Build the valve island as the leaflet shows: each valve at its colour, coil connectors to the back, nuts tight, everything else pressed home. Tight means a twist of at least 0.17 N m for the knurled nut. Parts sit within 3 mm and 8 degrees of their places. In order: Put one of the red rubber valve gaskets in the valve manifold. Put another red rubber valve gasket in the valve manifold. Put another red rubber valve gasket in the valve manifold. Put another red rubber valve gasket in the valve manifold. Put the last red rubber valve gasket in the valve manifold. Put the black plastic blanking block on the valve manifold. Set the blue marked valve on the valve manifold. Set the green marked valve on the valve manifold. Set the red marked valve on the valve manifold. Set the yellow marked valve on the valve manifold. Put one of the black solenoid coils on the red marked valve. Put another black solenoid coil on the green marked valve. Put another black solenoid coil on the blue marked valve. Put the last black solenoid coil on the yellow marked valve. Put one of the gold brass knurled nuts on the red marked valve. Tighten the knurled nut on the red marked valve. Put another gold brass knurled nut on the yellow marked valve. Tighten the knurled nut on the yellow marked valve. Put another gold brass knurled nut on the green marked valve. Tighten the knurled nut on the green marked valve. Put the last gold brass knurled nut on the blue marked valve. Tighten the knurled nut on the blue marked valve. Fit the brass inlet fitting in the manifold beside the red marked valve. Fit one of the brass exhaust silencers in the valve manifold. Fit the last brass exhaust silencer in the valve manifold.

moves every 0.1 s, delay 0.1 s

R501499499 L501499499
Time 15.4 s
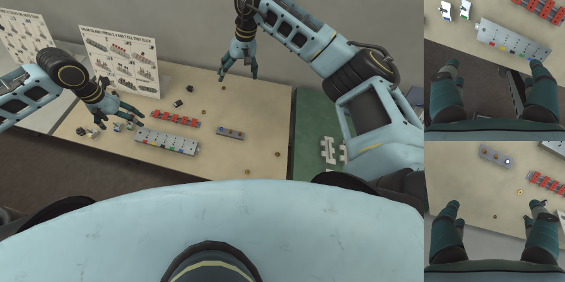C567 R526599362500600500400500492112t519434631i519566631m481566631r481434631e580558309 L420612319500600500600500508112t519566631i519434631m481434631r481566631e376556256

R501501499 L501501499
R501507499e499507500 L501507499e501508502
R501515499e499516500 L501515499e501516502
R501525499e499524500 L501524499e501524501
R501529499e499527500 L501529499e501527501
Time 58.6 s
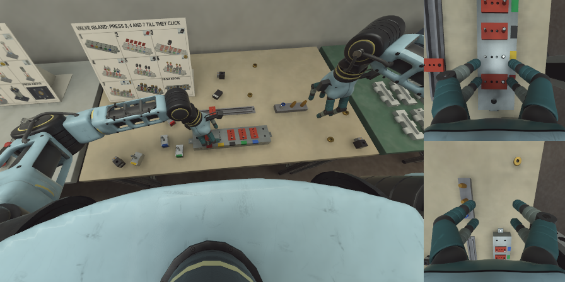C567 R598602328522598502509500400060t519462631i519538631m481538631r481462631e625547261 L501630313542591503508500400044t519530631i519470631m481469632r481531631e406578286

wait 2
Lt500508500i500492500m500501499r500499499
Lm500499499r500501499
Lt500507500m500498499r500502499
Li500496500m500497499r500502500
Lm500497499r500503500
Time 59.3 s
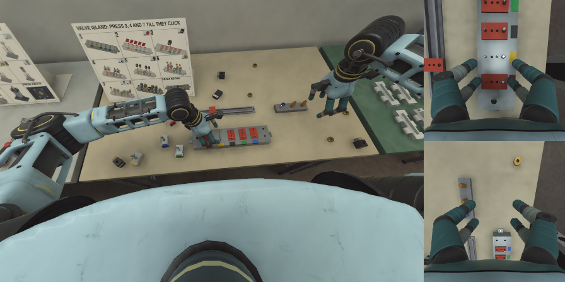C567 R598602328522598502509500400060t519462631i519538631m481538631r481462631e625547261 L501630313542591503508500400058t519537631i519463631m481468631r481533631e406578286

Lm500495500r500505500
hold
hold
hold
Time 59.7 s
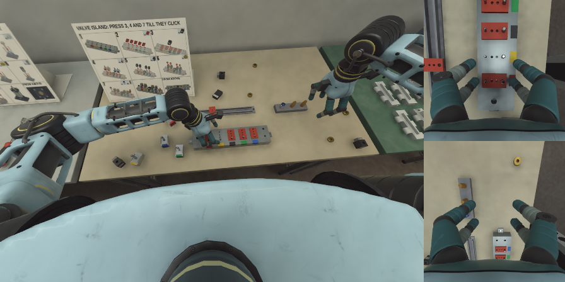C567 R598602328522598502509500400060t519462631i519538631m481538631r481462631e625547261 L501630313542591503508500400061t519538631i519462631m481463630r481536631e406578286

L500492500
L500485503
L502480518
L503479536e513487515
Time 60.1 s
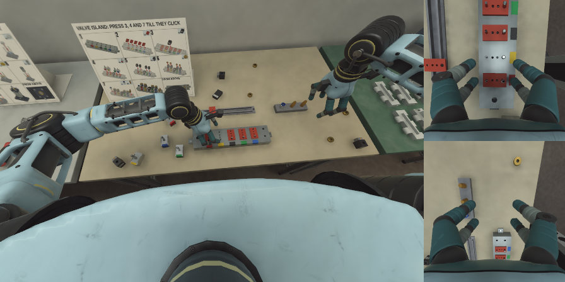C567 R598602328522598502509500400060t519462631i519538631m481538631r481462631e625547261 L502627314542591504508500400061t519538631i519462631m481462631r481538631e406577287

L505483554e521487519
L507488565500500499500e528488521
L507494568
L507500565
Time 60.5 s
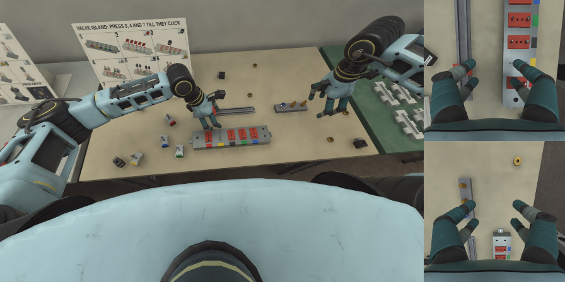C567 R598602328522598502509500400060t519462631i519538631m481538631r481462631e625547261 L504622333542591502508499400061t519538631i519462631m481462631r481538631e414573293

L505508553
L503517539
L501519523
L500517511
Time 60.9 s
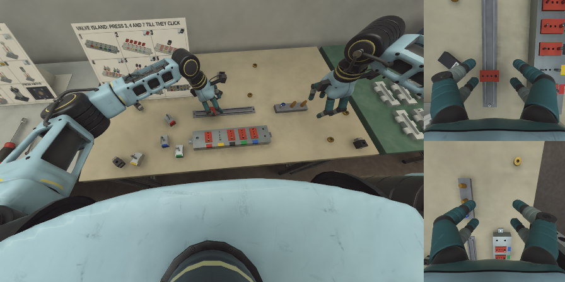C567 R597602328522598502509500400060t519462631i519538631m481538631r481462631e625547261 L506626348543590502508499400061t519538631i519462631m481462631r481538631e424573297

L499511503
L499506500501499500500
hold
hold
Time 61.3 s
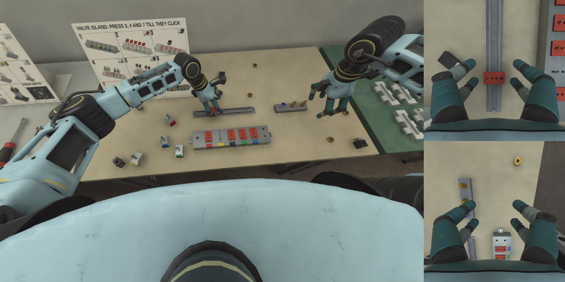C567 R598602328522598502509500400060t519462631i519538631m481538631r481462631e625547261 L506629349543590503508499400061t519538631i519462631m481462631r481538631e425574297

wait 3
L499504499
L499509499
L500515499500501500500
L500519499
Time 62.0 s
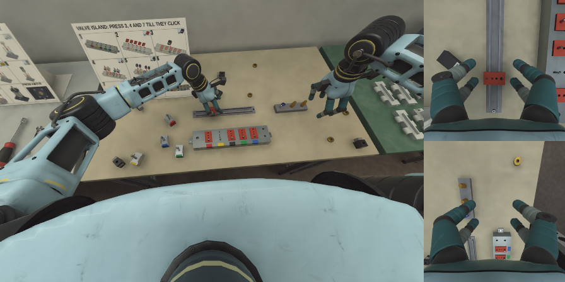C567 R598602328522598502509500400060t519462631i519538631m481538631r481462631e625547261 L506631349543590503508500400061t519538631i519462631m481462631r481538631e425575296

L500517498
L499513498
hold
L499504499
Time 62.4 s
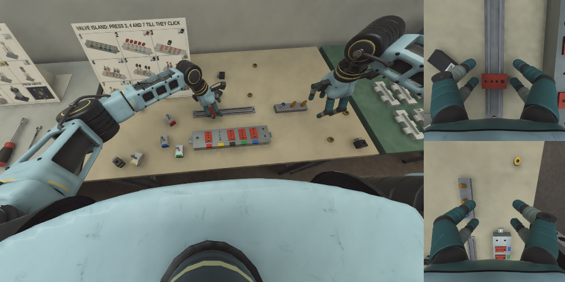C567 R597602328522598502509500400060t519462631i519538631m481538631r481462631e625547261 L506636349543590503508500400061t519538631i519462631m481462631r481538631e426577296

hold
hold
hold
hold
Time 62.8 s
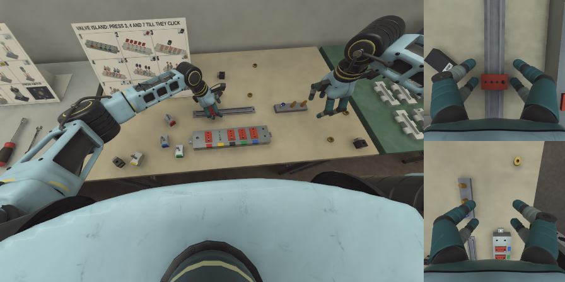C567 R598602328522598502509500400060t519462631i519538631m481538631r481462631e625547261 L506637349543590503508500400061t519538631i519462631m481462631r481538631e426577296

Lt500495500i500505500m500505501r500495501
hold
Lt500495500
Lt500495500i500505500m500505500r500495500
Lt500497499i500504499m500504499
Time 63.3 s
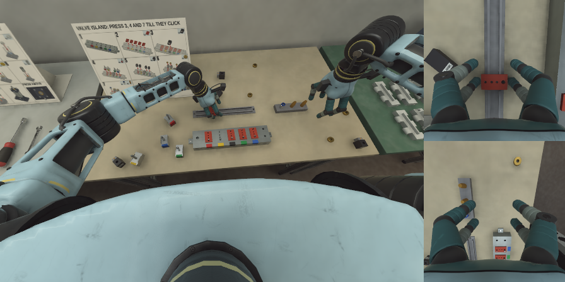C567 R598602328522598502509500400060t519462631i519538631m481538631r481462631e625547261 L506637349543590503508500400051t519533631i519466631m481467632r481533631e426577296

Lt500494499i500510498m500510498r500490498
Lt500492498i500513497m500514497r500486497
Li500511498
Lt500503501i500496501m500501500r500499500
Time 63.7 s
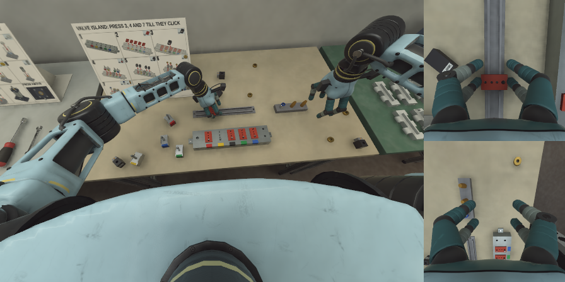C567 R598602328522598502509500400060t519462631i519538631m481538631r481462631e625547261 L506637349543590503508500400031t519525630i519478629m481469631r481531631e426577296

hold
hold
Lm500502500r500498500
Lm500503500r500497500
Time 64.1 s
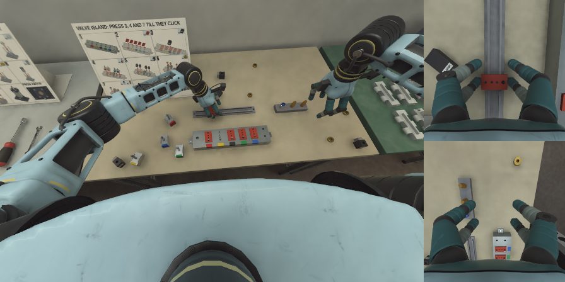C567 R598602328522598502509500400060t519462631i519538631m481538631r481462631e625547261 L506637349543590503508500400043t519530631i519471631m481468631r481532631e426577296

hold
Lr500496500
L499495498m500504500
L499489496
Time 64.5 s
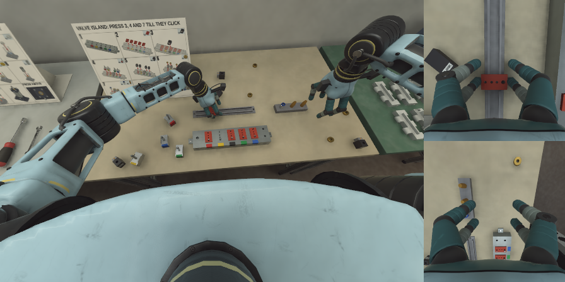C567 R598602328522598502509500400060t519462631i519538631m481538631r481462631e625547261 L506637349543590503508500400044t519530631i519470631m481468631r481532631e426577296

L502481487
L505475472r500495499e484492499
L509471455m500505499e478491497
L511471442
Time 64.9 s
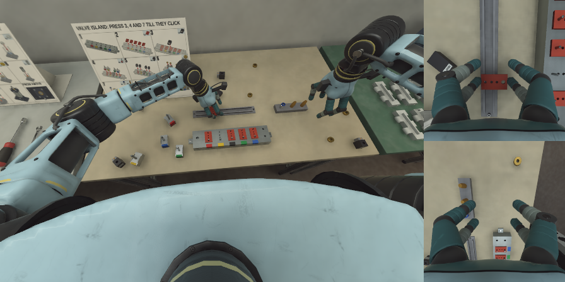C567 R598602328522598502509500400060t519462631i519538631m481538631r481462631e625547261 L507630342543590504508500400044t519530631i519470631m481468632r481531631e422575295

L513473435r500495499
L513478433
L512487439m500506499r500494499
L510500450
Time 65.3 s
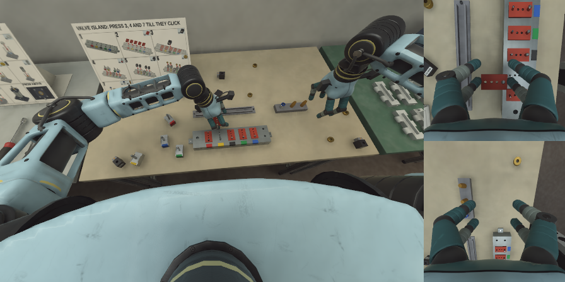C567 R598602328522598502509500400060t519462631i519538631m481538631r481462631e625547261 L511623325542590504508501400044t519530631i519470631m481469631r481531631e417574294

L507509465
L504513480
L501511491m500507499
L500507496r500493499
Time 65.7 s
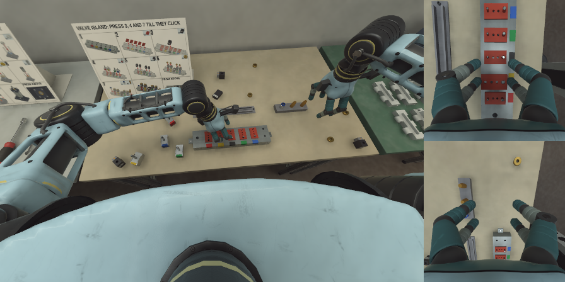C567 R598602328522598502509500400060t519462631i519538631m481538631r481462631e625547261 L513625315542590503508500400044t519530631i519470631m481469631r481531631e416577293

hold
L499501499
hold
Lm500508499
Lm500508498
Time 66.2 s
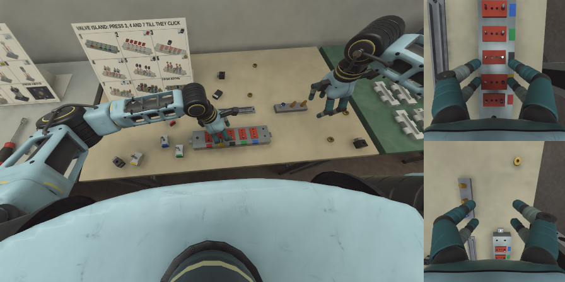C567 R598602328522598502509500400060t519462631i519538631m481538631r481462631e625547261 L513627314543590503508500400044t519530631i519470631m481469631r481531631e416578292

Lr500492499
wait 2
L499500499m500508499
L499502499r500491498
L500504499
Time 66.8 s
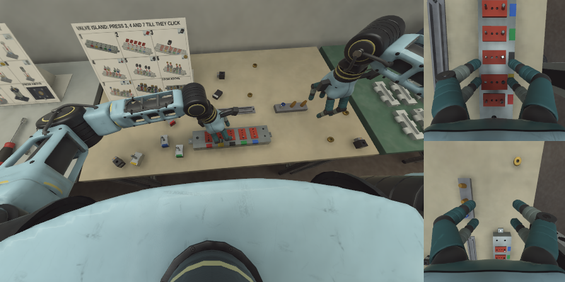C567 R598602328522598502509500400060t519462631i519538631m481538631r481462631e625547261 L513627314543590503508500400044t519530631i519470631m481469631r481531631e416578292

L500505499
L500505499m500509499
L499505499
L499505499
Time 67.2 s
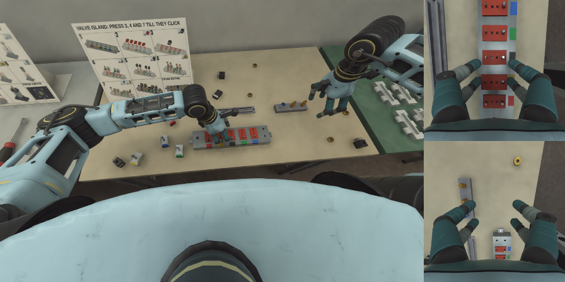C567 R598602328522598502509500400060t519462631i519538631m481538631r481462631e625547261 L513628314543590503508500400044t519530631i519470631m481469631r481531631e416578292

L499505498m500510498
hold
Lr500491499
Lm500510498
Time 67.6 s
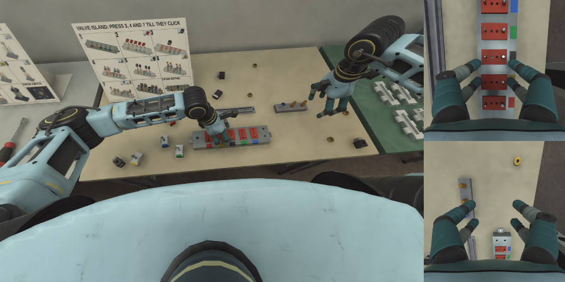C567 R598602328522598502509500400060t519462631i519538631m481538631r481462631e625547261 L513630314542590503508500400044t519530631i519470631m481469631r481531631e416579291

hold
Lr500490498
Lm500510498
Lm500511498
Lt500508500i500491500m500501499r500499499
Lm500500499r500501500
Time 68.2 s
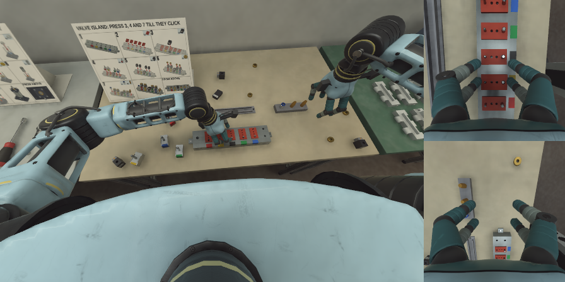C567 R598602328522598502509500400060t519462631i519538631m481538631r481462631e625547261 L513630314543590503508500400044t519530631i519470631m481469631r481531631e416579291

Lt500507500m500499500r500502500
Lm500498500r500503500
Lm500497500r500503500
Lm500496500r500505500
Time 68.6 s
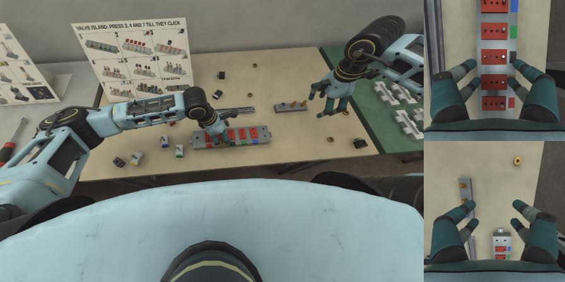C567 R598602328522598502509500400060t519462631i519538631m481538631r481462631e625547261 L513630314543590503508500400060t519538631i519462631m481467631r481533631e416579291

Lm500495500
Lr500504500
hold
hold
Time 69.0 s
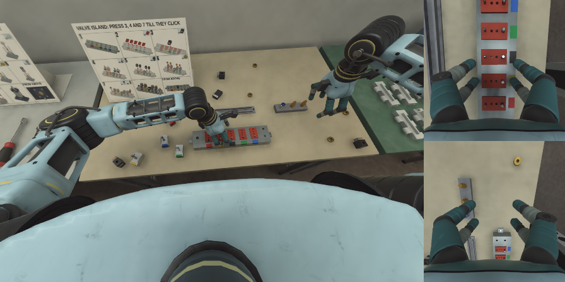C567 R598602328522598502509500400060t519462631i519538631m481538631r481462631e625547261 L513630314543590503508500400061t519538631i519462631m481462631r481538631e416579291

R492500502500495500500t500499500i500501500r500499501 L498490499e498493503
R482502507500487499500 L493482499
R466505515501475498500m500501500r500499500 L474474499500500502500
R451508523501464497500e486493536 L453472498500500503500
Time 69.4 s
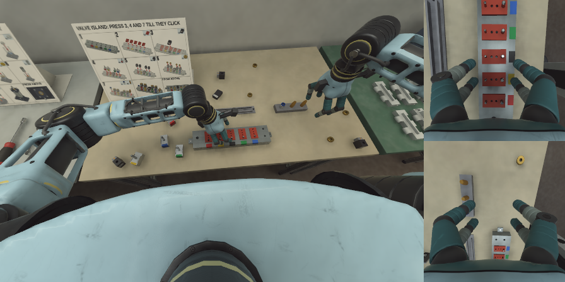C567 R595603329522598503516500401061t519461631i519538631m481538631r481461631e625547263 L512627314543590503508500400061t519538631i519462631m481462631r481538631e415577292

R440509529502455496500e482493544 L433474497500500504500
R433510532503451496500e477491547 L422476497500500505500
R431511533504448496500 L417478496499500506500
R431511533504447497500 L416479496499500506500
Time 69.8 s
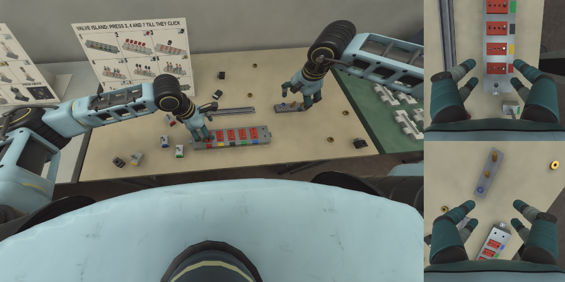C567 R577606339522596515558499419062t519461631i519539631m481539631r481461631e620545275 L493619314539592504508501400061t519538631i519462631m481462631r481539631e402571287

R431511534505447498500 L416479496499500506500e451472453
R431511534505447499500 L416480496499501506500e455470449
R431511534505447499500 L415480496499501506500
R431511534506446500500 L415480496499500506500
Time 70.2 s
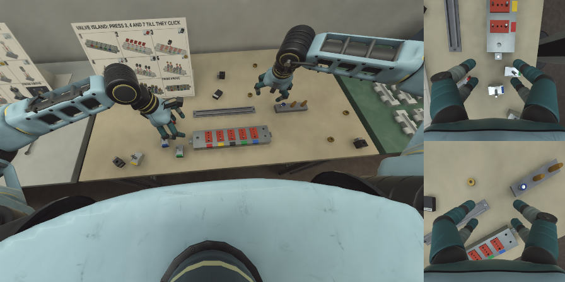C567 R556610350512595528593499463062t519461631i519539631m481539631r481461631e611544289 L467612313534594504508501400061t519538631i519462631m481462631r481539631e386563273

R432511535506446501500 L415480496499500506500
R432511535506446502500 L416480496498500506500
R432512536506447503500 L418480496498500506500
R433513536506447503500 L420481496499500506500
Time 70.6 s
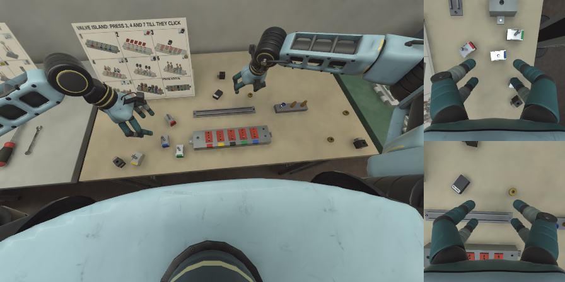C567 R535614362494594534598499520062t519461631i519539631m481539631r481461631e601545299 L441606313528596503508501400061t519538631i519462631m481462631r481539631e376555255

R435517535506449504500 L428484496499500505500
R439522533505452504500 L439488497499500505500
R451528527505461504500 L456495498
R464533520504471503500 L472501498
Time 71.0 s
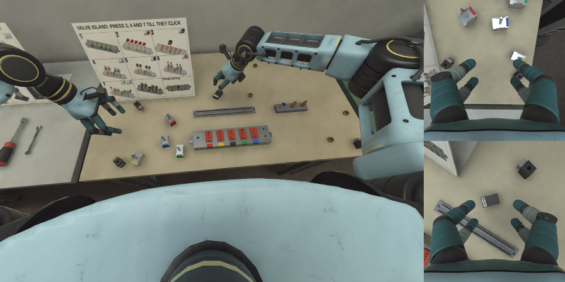C567 R514620373474592528574500568062t519461631i519539631m481539631r481461631e588550307 L419602313524597502508501400061t519538631i519462631m481462631r481539631e373550243

R480530512503482503500 L486503498
R491524506
R498514502 L499501498500500501500
hold
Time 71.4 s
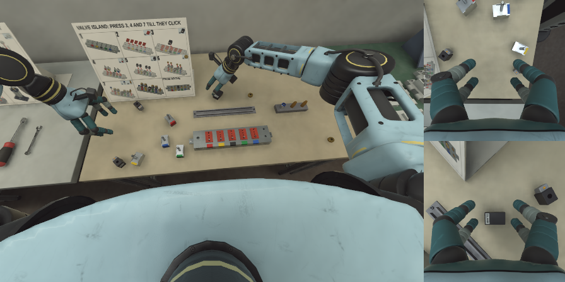C567 R507629377466591524558500581062t519461631i519539631m481539631r481461631e578558310 L414602312523597502508500400061t519538631i519462631m481462631r481539631e373549240

hold
hold
hold
hold
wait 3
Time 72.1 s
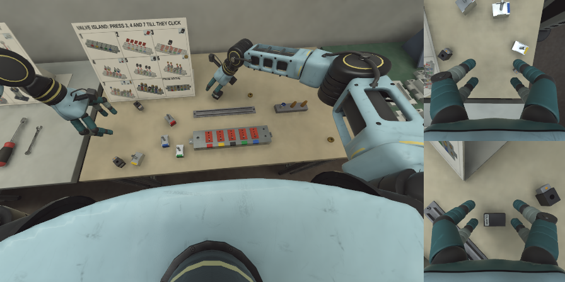C567 R506630377465590525558500581062t519461631i519539631m481539631r481461631e577559310 L413603312522598502508500400061t519538631i519462631m481462631r481539631e373549240

R503499499 L503499500
hold
hold
L502499499
hold
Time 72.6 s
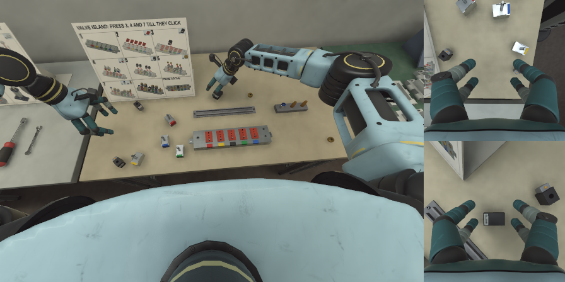C567 R507630377465590525558500581062t519461631i519539631m481539631r481461631e578559310 L414603312522598502508500400061t519538631i519462631m481462631r481539631e373549240

hold
R501504499
R501509499 L501499499
R501516498
R501519499
R501518498
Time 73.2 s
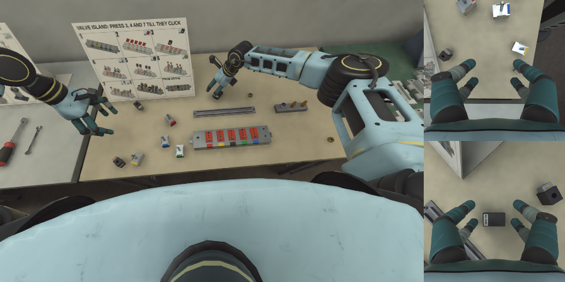C567 R507632377465590525558500581062t519461631i519539631m481539631r481461631e577560310 L414603312522598502508500400061t519538631i519462631m481462631r481539631e373549240

R501514499
hold
R501503499
hold
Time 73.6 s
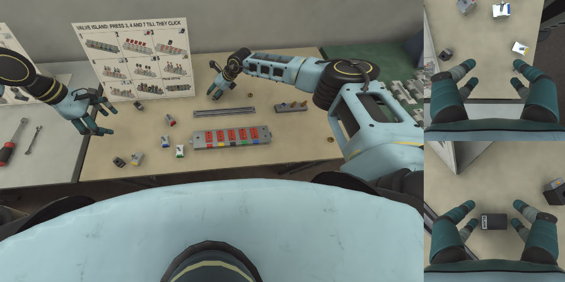C567 R507637377465590525558500581062t519461631i519539631m481539631r481461631e576563310 L414603312522598502508500400061t519538631i519462631m481462631r481539631e373549240

hold
hold
Rt500510500i500490500m500495500r500505500
hold
Rt500505500i500495500m500495500r500505500
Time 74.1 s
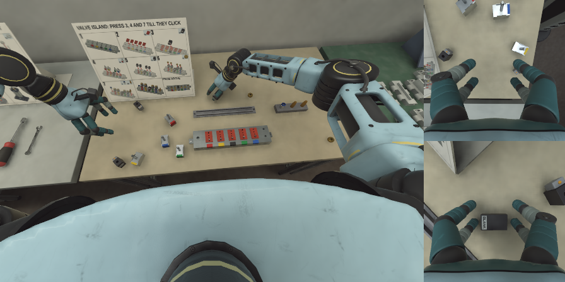C567 R507637377465590525558500581049t519468631i519533631m481536631r481464631e576563310 L414603312522598502508500400061t519538631i519462631m481462631r481539631e373549240

Rt500503499i500496499m500495500r500505500
Rt500502500i500498500m500495500r500505500
Rm500495500r500505500
Rt500503500i500495500m500496500r500505500
Rt500506499i500490498m500491499r500509499
Rt500499500i500500499m500497500r500503500
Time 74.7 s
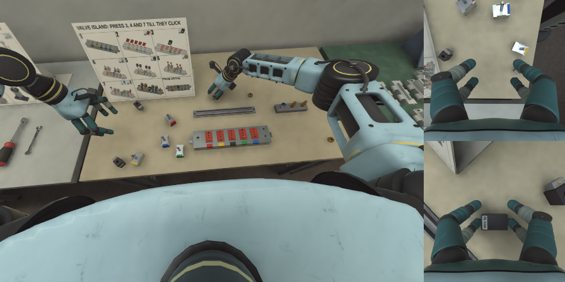C567 R507637377465590525558500581041t519471631i519529631m481532631r481468631e576563310 L414603312522598502508500400061t519538631i519462631m481462631r481539631e373549240

Rt500498500i500503500m500497500r500503500
Rm500496500r500504500
hold
Rm500495500r500505499
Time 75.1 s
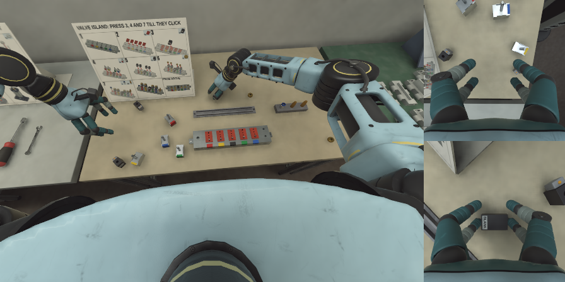C567 R507637377465590525558500581041t519471631i519528631m481532631r481469632e576563310 L414603312522598502508500400061t519538631i519462631m481462631r481539631e373549240

hold
Rm500494499r500506499
R501496498
R501489496500499500500m500493499r500507499
R504482485500495500500m500493499
R507478468500490500500m500492499
R511477450500484500500r500508499
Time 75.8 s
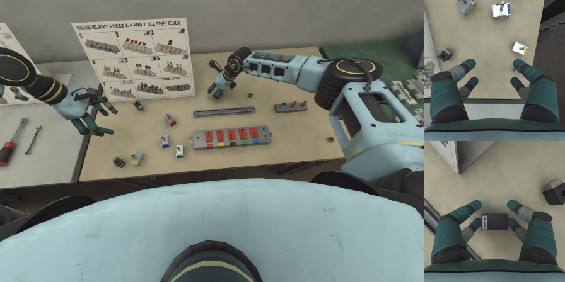C567 R507635376465591524557500582042t519471631i519529631m481531631r481469631e577562309 L414603312522598502508500400061t519538631i519462631m481462631r481539631e373549240

R514480436500480500500e546484484
R516482429499477500500m500491498r500509498e545486481
R516484425499476500500e543488478
R516484424498475500500r500510498e540491476
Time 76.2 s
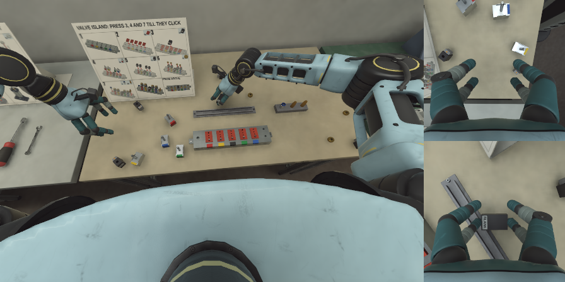C567 R511628356461590517538499592042t519471631i519529631m481531631r481469631e594556303 L414602312522597502508500400061t519538631i519462631m481462631r481539631e373549240

R516484424499475500500m500490498e537490475
R515485425499475500500
R515485427498476500500r500511498
R513489435498478500500m500489498
